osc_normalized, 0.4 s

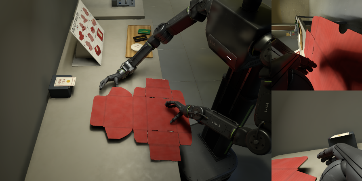R 564 -303 32, 48 77 -42, 87 -35 34, 81, tips 12 -10 103, 18 89 104, 3 90 105, -11 90 102, -24 88 86. L 320 -19 24, 66 -28 -69, 34 94 -5, 81, tips 16 9 104, 18 -89 104, 3 -89 106, -11 -90 102, -24 -88 86. Base. Camera 785 618 991, -27 -64 -72, -93 38 1

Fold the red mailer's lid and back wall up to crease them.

[0.001, -0.002, -0.001, 0.000, 0.000, 0.000, -1.00, 0.000, 0.000, 0.000, 0.000, 0.000, 0.000, 0.000, 0.000, 0.000, 0.000, 0.000, 0.000, 0.000, 0.000, 0.000, 0.090, -0.033, -0.094, 0.000, 0.000, 0.000, -1.00, -0.009, 0.003, 0.000, 0.000, 0.000, 0.000, 0.000, 0.000, 0.000, 0.000, 0.000, 0.000, 0.000, 0.000, 0.000, 0.000, 0.000, 0.000]
